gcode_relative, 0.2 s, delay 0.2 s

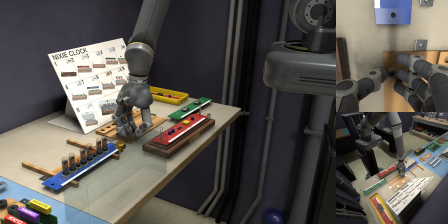R 571 45 33, 11 -3 -99, 96 -25 11, 13, tips 0 -18 175, 30 16 178, 0 18 178, -30 15 177. Base. Camera 135 1078 541, 27 -89 -36, -95 -30 3

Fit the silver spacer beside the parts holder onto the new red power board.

G91 G1 X-1.1 Y0.6 Z9.6 A0.0 B0.0 C0.0 S0.0
